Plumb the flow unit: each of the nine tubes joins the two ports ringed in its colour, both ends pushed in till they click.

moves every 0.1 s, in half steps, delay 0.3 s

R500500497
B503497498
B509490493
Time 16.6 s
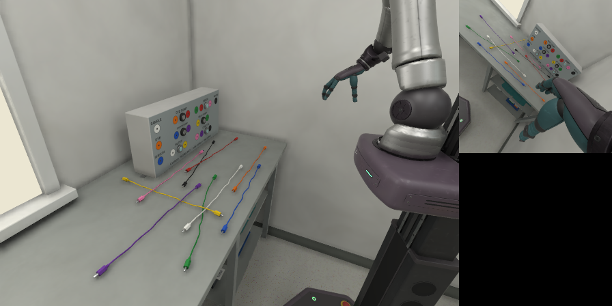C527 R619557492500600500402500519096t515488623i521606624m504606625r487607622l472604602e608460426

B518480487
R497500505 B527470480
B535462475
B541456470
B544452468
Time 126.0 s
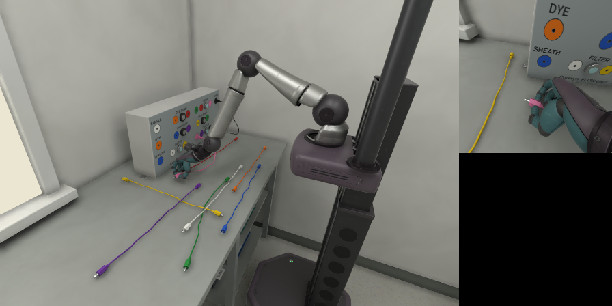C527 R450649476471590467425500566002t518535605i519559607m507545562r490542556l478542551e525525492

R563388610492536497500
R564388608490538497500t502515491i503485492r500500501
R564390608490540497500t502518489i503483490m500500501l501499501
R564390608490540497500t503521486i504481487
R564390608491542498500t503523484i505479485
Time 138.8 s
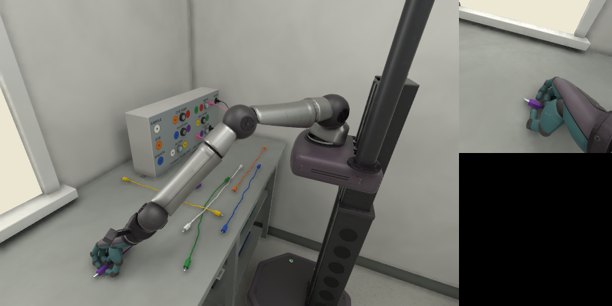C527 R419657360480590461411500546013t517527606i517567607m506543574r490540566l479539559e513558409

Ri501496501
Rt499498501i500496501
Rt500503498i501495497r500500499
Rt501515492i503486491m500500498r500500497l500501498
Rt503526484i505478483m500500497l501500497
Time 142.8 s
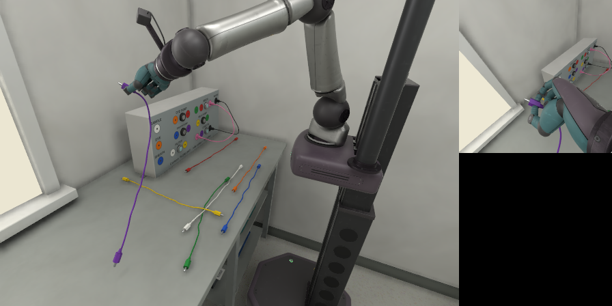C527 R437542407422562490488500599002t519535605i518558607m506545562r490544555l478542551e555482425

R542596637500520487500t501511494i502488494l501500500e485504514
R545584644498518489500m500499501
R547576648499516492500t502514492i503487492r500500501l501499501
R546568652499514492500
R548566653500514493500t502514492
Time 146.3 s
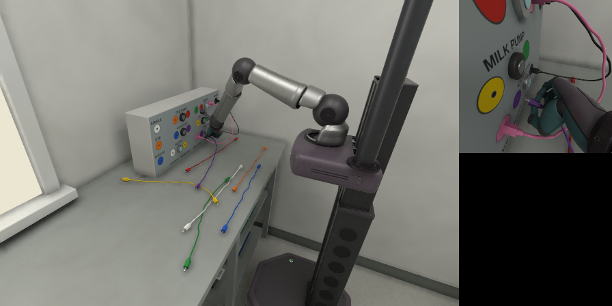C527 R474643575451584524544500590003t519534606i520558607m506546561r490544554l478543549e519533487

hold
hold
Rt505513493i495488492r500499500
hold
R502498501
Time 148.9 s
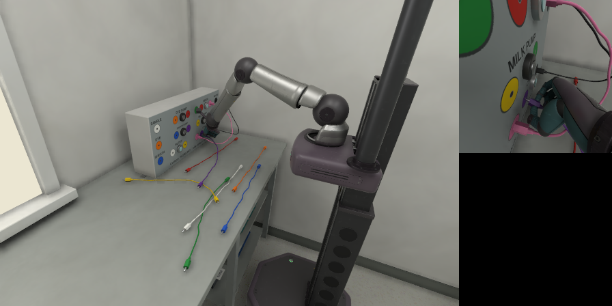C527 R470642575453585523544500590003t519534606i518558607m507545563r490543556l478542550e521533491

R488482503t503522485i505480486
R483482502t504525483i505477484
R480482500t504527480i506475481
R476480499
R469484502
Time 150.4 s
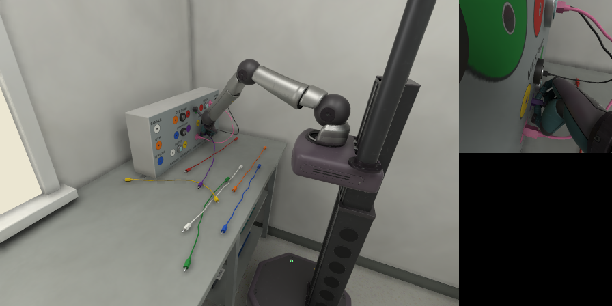C527 R466640576454585525547500588000t513539604i518562608m507545563r490543556l478542550e523535494

Re498506499
hold
hold
R488500506499496502500
hold
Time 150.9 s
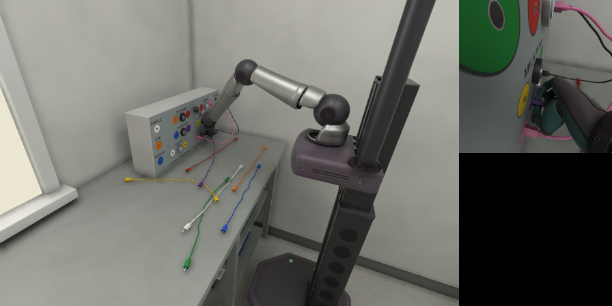C527 R467641576452584525546500589000t513539604i518562608m507545563r490543556l478542550e521535492

hold
hold
R495498504t508522485i507472481m500500501r500500501l500500501
R500498500t506510494i504483491m500499505r500498503l500500503
R501498498t504495500i500499498m499499509r500499505l501498507
R502494497t503489503i499506500m499501507r500498505l501498505
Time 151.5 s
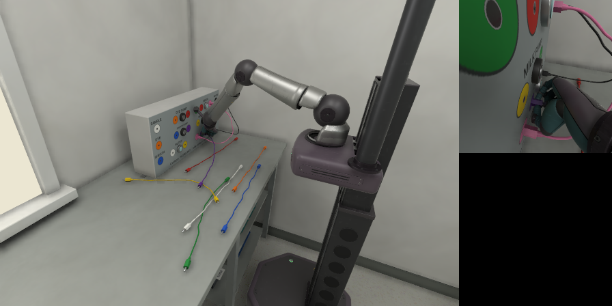C527 R467641576452584526546499589000t513539604i518562608m507545563r490543556l478542550e521536492

R513476490t503489503i499507500m500500503r500499505l500499503
R526454482498496499500i499506500m500500504l500500502
R547424458491488498500t501493501i500502500m500500503r500500503
R562408437483478492500t500498499m500500503r500500502l500500502
R569418412471464488500t500501499i500499500r500500502
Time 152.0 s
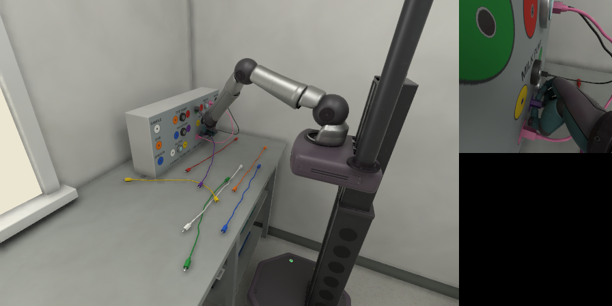C527 R467640576451584525545500589009t517531606i517565608m506545571r490541562l479540556e521534491

R562440394464448481500t500502499r500500502
R549460382462434477500
R537470378465426476500t500501500l501499501
R526478375472422477500
R516484375478420479500
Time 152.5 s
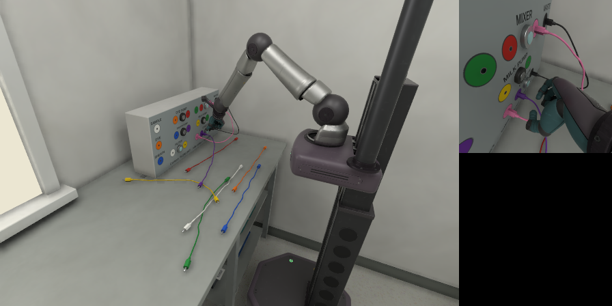C527 R478625562454589505529510595015t518526607i517567608m506544574r490540566l478540559e534509490

R505490374486418479500
R496496375492416484500e556512542
R491502376497418490500e533514530
R487506378503420500500e517514520
R486510379504422508500e511512516
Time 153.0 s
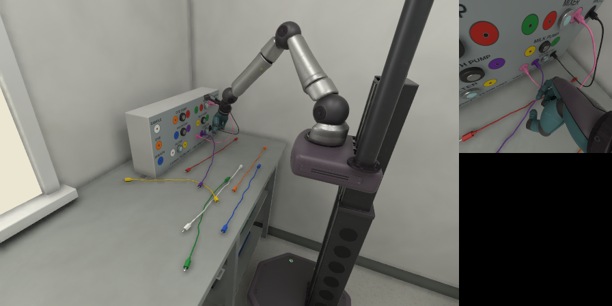C527 R485621535478592468480527594014t518527607i517567608m506544574r490540566l479539560e561501505

R486510382505424516500
R486512385504428525500
R485518386502432531500
R483536382495436536500
R484558378491440538500
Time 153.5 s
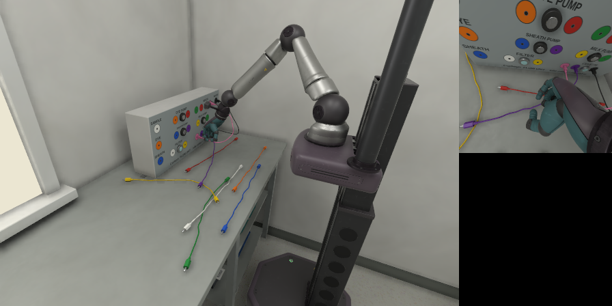C527 R482622510499593463431526568014t518527607i517567608m506544574r490540566l479539560e565504509

R485584384490452533500e375538456
R484598398492466527500
R487594428495482516500
R492578451
R498546473
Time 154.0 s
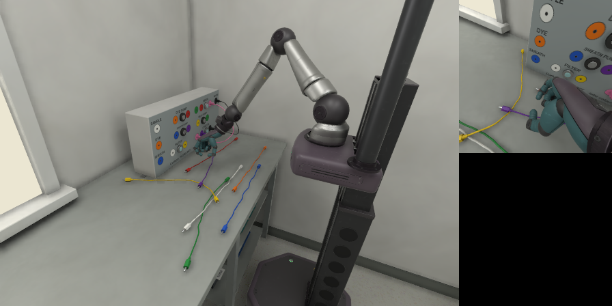C527 R479631485494591460404507529014t518527607i517567608m506544574r490540566l479539560e553507506

hold
hold
hold
R502516491499502502500
R502532484499504502500
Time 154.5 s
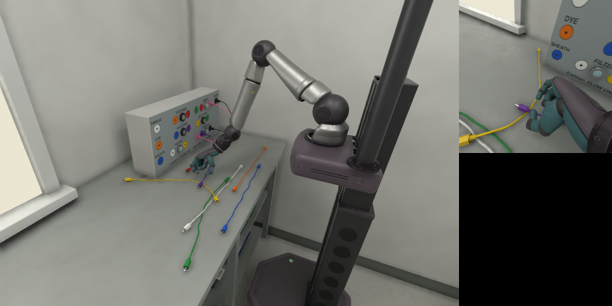C527 R476646474491590457402500521014t518527607i517567608m506544574r490540566l479539560e538518502

R501548476e461540486
R499550474500504500500e461544486
R498548476500504500500e465542486
R499540482e470536487
R500526487e480526490
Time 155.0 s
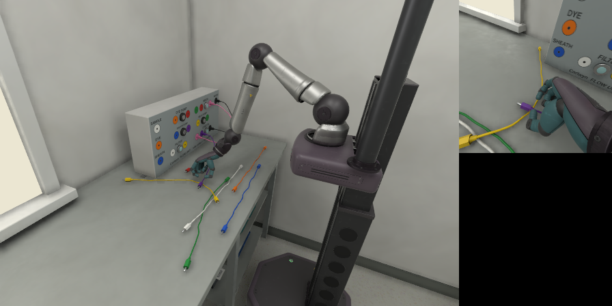C527 R476650472490590457403500522014t518527607i517567608m506544574r490540566l479539560e534522500

Re489512494
R501508496
Rt499500502
hold
Rt498500503
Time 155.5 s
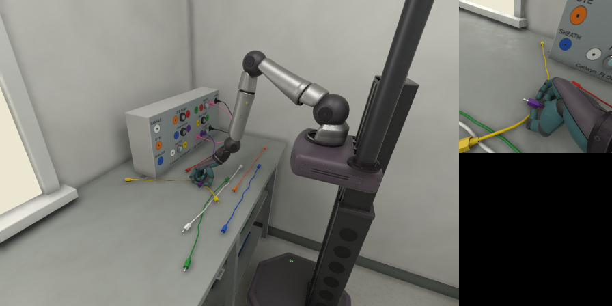C527 R476657469489590457403500524014t518527605i517567608m506544574r490540566l479539560e529527498

hold
Rt499498502i501495500
hold
Ri500495500
Ri500495500
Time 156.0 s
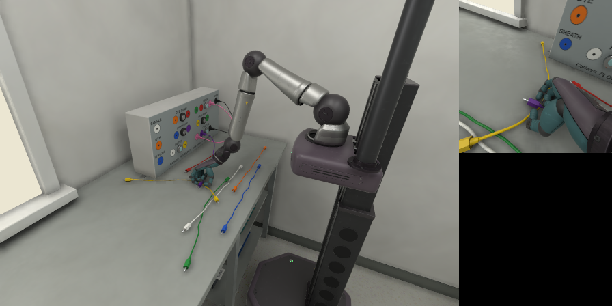C527 R476657468489590457403500524013t518528605i517567608m506544574r490540566l479539560e529527498

Ri500495500
Ri501495500
Ri501495500
Ri501495500
Ri500495500
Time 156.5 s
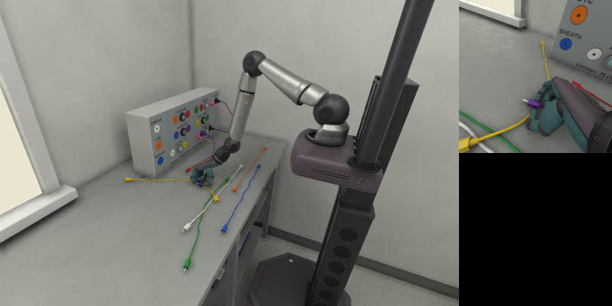C527 R476657468489590457403500524010t518527604i518560608m506544574r490540566l479539560e529528498

Rt500506500i501494496m500500499r500500499l500500499
Rt501518495i503484489m500500497r500500497l500500498
Rt503528487i506477479l501500497
Rt502529484i506474478m500500497r500500497
Rt502528483m500500497r500500497l501501497
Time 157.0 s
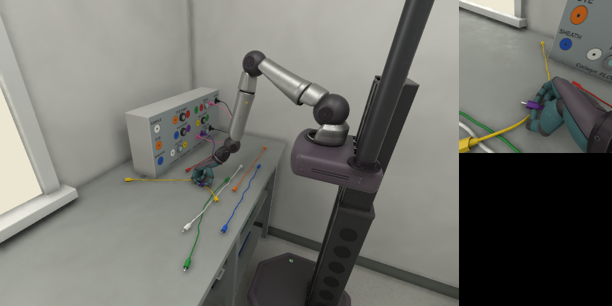C527 R476657468489590457403500524007t518527604i519554608m506544574r490540566l479539560e529527498

Ri507473478m500500497r500500497
Rt501527482i507472477m500500497r500500497l500500498
Ri507471476m500500497r500500497l500500498
hold
Rm500500497r500501497l500501498
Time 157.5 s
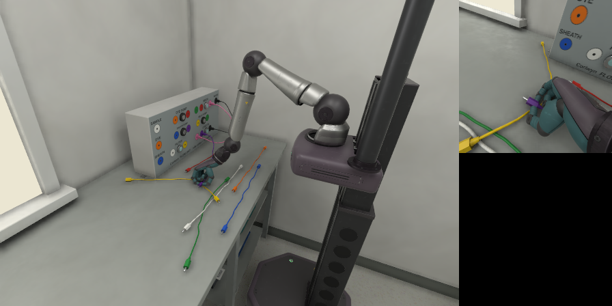C527 R476657468489590457403500524002t521534605i519556608m506544569r490540561l479540555e529528498

R501502498
R500482510
R499454524m500501498r499501499l500501499
R498414549498506496500e567428528
R501384566496512489500t501523484i507471478r499501499l500501499e600412540
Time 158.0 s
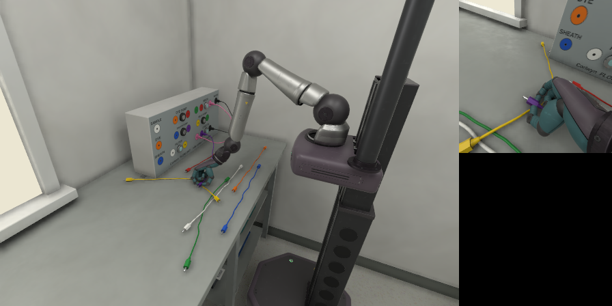C527 R476657468489590457403500524001t521535605i518557608m507544564r491541558l479540552e529528498

R502380574490524477500t500519488i506474482m500501498r500501498l500501498e627424560
R502392577485536466500t499515491i505478486e650464587
R500404577482548461500t500517489i506476483m500500499r500501499e648502596
R498410579477556460500t500520487i506474480m500499501e626514579
R502416577473562462500t501523484i507472477l500500501e591504546
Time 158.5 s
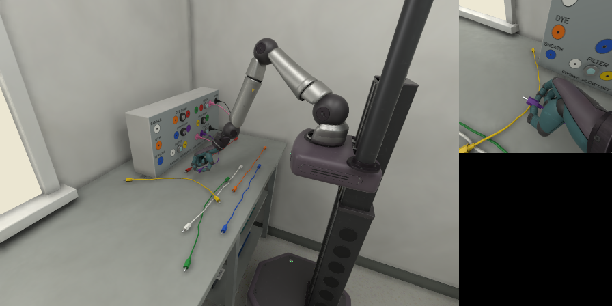C527 R475641477491589455405506530002t521535606i518557609m507545562r490542556l478542551e543515504

R502418574470566467500t502525481i508470474e562488517
R502422574469570474500t502526480i508469472e544474498
R501426578472572481500t501525483i508471475e532464487
R502436581476576489500t500520487i507473479m500501499r500501499l500500499e522456477
R500446583481578496500t499516491i506476483m500501498r500501498l500501498e511450466
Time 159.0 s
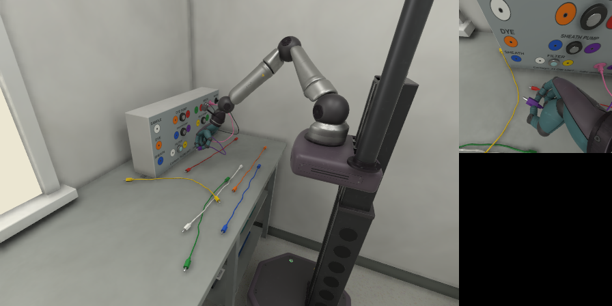C527 R475622494494582443429537560002t520534606i518557610m507545562r490543555l478542550e567513517

R501460586490582500500t498512493i505480487r500501499l500501499
R500472587498582503500t497511494i504481488m500499500l501500500
R499482584509580504500t498513492i504479486r500500501l501499501
R498490583519580504500t499513493i505480487m500500501
R494500581528578503500t500514492i505480486m500500501
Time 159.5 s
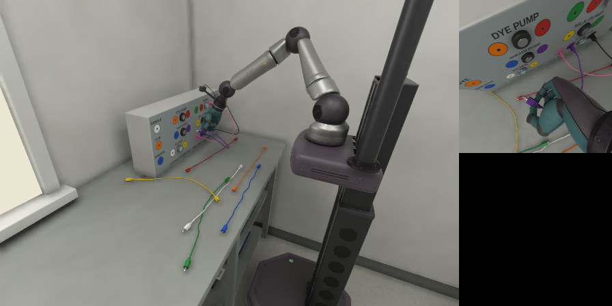C527 R474609511467573440473554580002t521534606i518557610m507546561r490544554l477543549e571504512

R486510579536574499500t501517490i505477483m500500501l500500501e358482363
R468530569535564496500t501520488i506475480
R446558555532548494500t502522486i507473478r500500501
R438576536524532495500t502525483i507471474
R441576518t502527481i508470472
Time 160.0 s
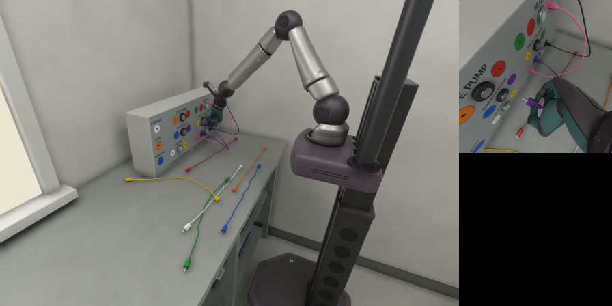C527 R472608530440577477521543588002t519534606i518556610m507545562r490544555l478542550e553493490

R461556506
R480530500
Rt501522486i507472476r499500499
Rt501518489i506474480m500501498r499501498l500501498
Rt500514492i505478484
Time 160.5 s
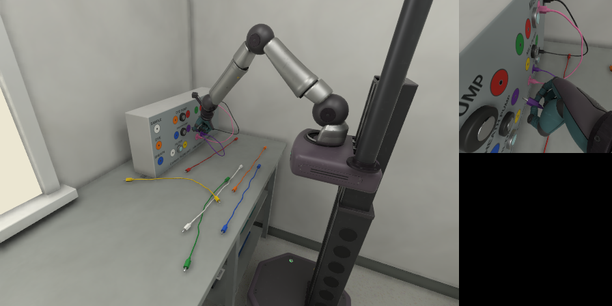C527 R461621539440580503543529586001t520535605i518557610m507545562r490544556l478542551e530506479

Rt500511494i504480487m500501499l500500499
R503500500m500500501l501499501
Rr500500501
R504500501
hold
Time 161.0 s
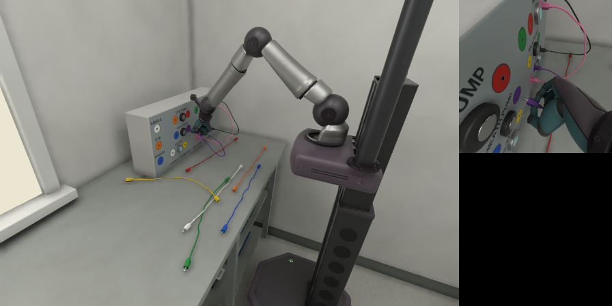C527 R460623539440580503543529586002t520534606i518557610m507546560r489544554l477543549e529508479

hold
hold
R497498508498498496500
R493496512496498492500
R490496517
R488496513
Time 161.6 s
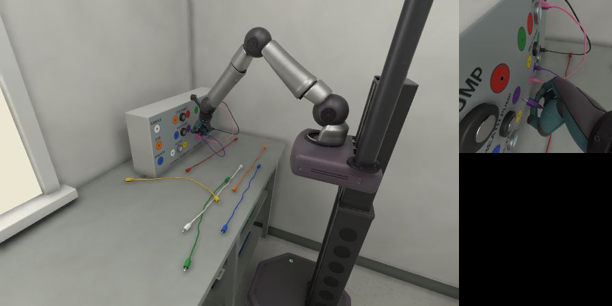C527 R460623539440580503543529586003t520534606i519556610m507546562r490544556l478542550e529508479

R488496509
R489498504
R492498504
R495498504
R495494504t501514493i504480485m500499501r500499500
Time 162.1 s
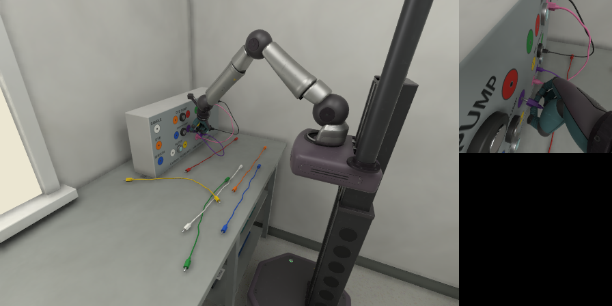C527 R457622541443582501543529586003t520534606i519556610m507546562r490544556l478542550e530510484

R495492504t502516491i505477482
R494486505t503519489i506475480
R492482507t504522486i507473477
R488478509t504525484i508472474
R486478509t505527482i509470472
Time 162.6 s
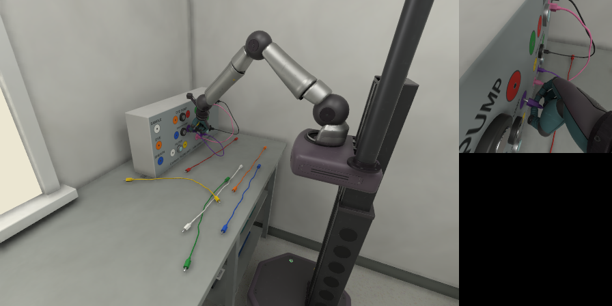C527 R457622542443582501543528586002t519534606i518556610m507545562r490543556l478542550e530510485

R478478509i508470472
R474478508
R471482508t506527481
R467484510t505526480i508469473
R461488508
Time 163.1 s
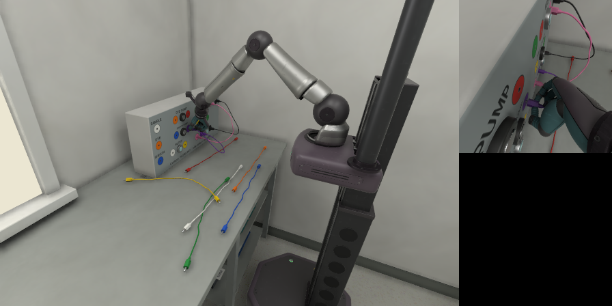C527 R456621543444583501544528585002t517534606i518557609m507545562r490543556l478542550e531510486

R455490506
R457490500
R465488496t509524483
R468486496
R471486498
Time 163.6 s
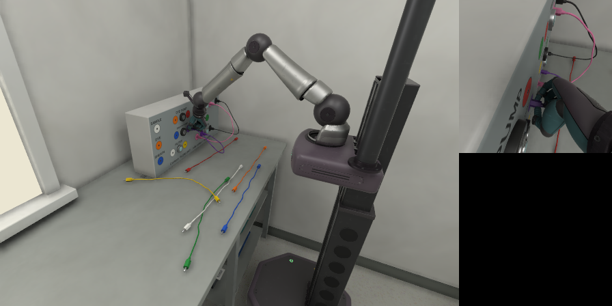C527 R453620544444583502545528585000t511537604i518559609m507545562r490543556l478542550e530513488

R484492501502496507500e496496489
R498500506504498511500
R500502507
hold
hold
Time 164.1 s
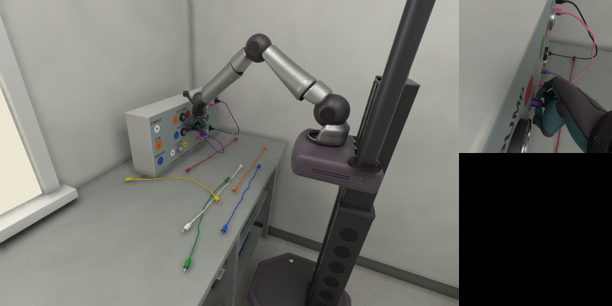C527 R453620544443582502544529585000t511538603i518560609m507545562r490543556l478542550e530513487

hold
hold
R499500502t509523486i507468476l500500501
R500500500t508517491i506474483m500500503r500499502
R503500500t506503498i502492494m500499506r500498507l501499503
R504496498t505492503i499506499m500499510r500498506l501497507
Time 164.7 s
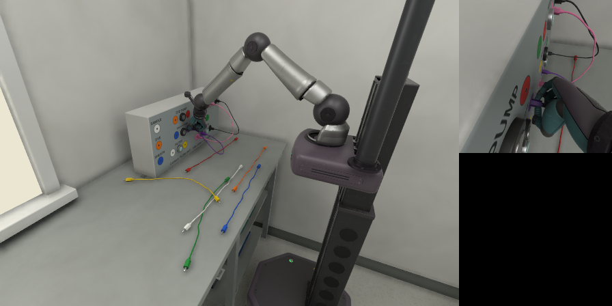C527 R453621544441581503544528585000t512538603i518559609m507545562r490543556l478542550e529512485

R517476498t505490504i499509499m500499508r500499508l501498504
R536452495500496500500t504490504i498508499m500500507r500499506
R561424478502484501500t501496500l500500502
R578410459503466500500i500501500
R575424434505446496500t499501498i500499500
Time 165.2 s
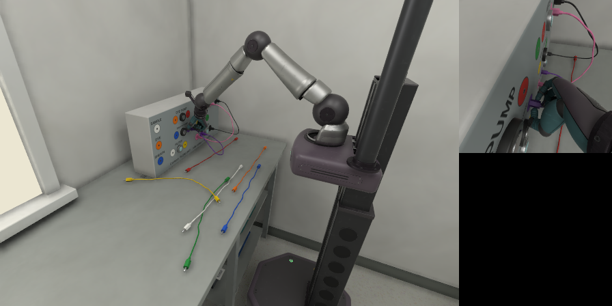C527 R454619544441580503543529586011t517529607i518565608m507543572r490540564l478539556e529511485

R562450417506430495500l501500502
R548474406508422493500r500500499
R542486404508418496500
R536494405510418497500
R534502405508416499500e535478496
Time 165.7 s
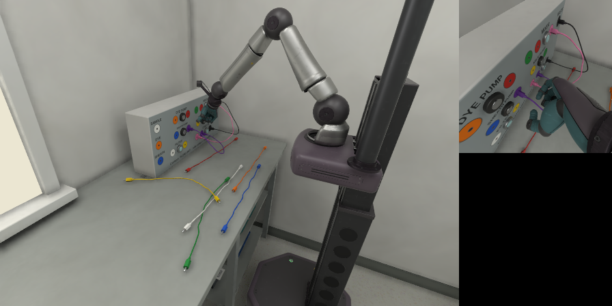C527 R468605532444582487514525596014t517527606i517567608m507544575r490540567l479539559e545493480

R529510404508418499500e525488504
R528516409510418500500e519496514
R524524411509418502500
R522530411509418502500
R520534410508418503500
